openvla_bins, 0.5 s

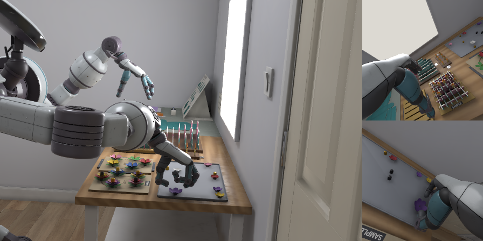R -18 226 1579, -7 98 18, 100 7 -2, 28, tips 24 24 133, 24 92 135, 9 54 93. L -218 -119 2190, -7 98 18, -100 -7 1, 119, tips 21 14 152, 30 -130 154, 6 -130 154. Camera 538, 7 -98 -18

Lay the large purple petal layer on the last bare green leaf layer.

127 140 131 128 128 128 62 128 128 128 128 128 128 128 128 128 128 128 128 128 128 128 255 128 128 128 128 128 128 128 128 128
